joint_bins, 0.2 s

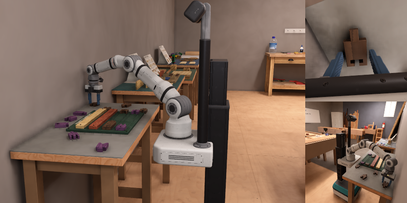R joints 30 53 53 0 74 72, 673 -352 23, 0 0 -100, -98 20 0, 53. Torso joints 388. Base. Camera -129 1768 505, 18 -96 -21, -98 -18 0

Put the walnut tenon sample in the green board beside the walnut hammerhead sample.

128 128 129 128 127 128 83 128 128 128 128
